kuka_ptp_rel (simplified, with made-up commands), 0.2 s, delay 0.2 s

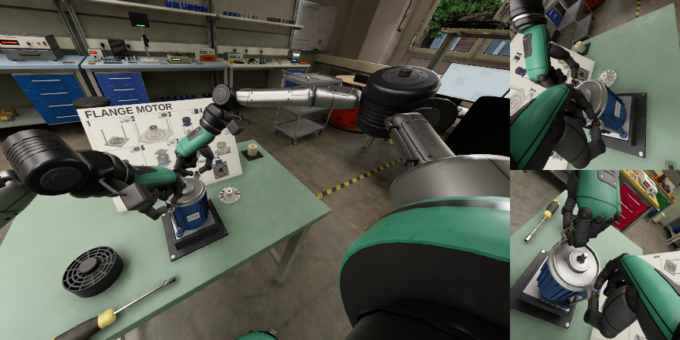R joints -60 132 63 92 135 -55 -56, 522 -133 164, -1 0 -100, 13 99 0, 5, tips 18 33 107, 18 61 108, 7 44 73, -10 41 64, -22 40 57. L joints 64 26 -53 116 57 -84 16, 437 -42 164, 1 0 -100, -55 83 0, 4, tips 17 -33 107, 18 -61 108, 6 -43 73, -10 -40 64, -22 -40 57. Torso joints 230. Base. Head -33 32. Camera 137 -50 492, 62 -47 -63, -55 -83 8

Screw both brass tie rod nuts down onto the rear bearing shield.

R: PTP_REL {A1 -0.70, A2 4.97, A3 -0.66, A4 -6.46, A5 2.07, A6 -9.14, A7 -13.29}
R: GRIP(4.9)
R: SET_ring({ring_x 0.0, ring_y -1.3, ring_z -0.2})
R: SET_little({little_x 1.0, little_y -0.5, little_z 1.3})
L: PTP_REL {A1 0.73, A2 -6.52, A3 -3.03, A4 -1.23, A5 -10.89, A6 -14.46, A7 20.45}
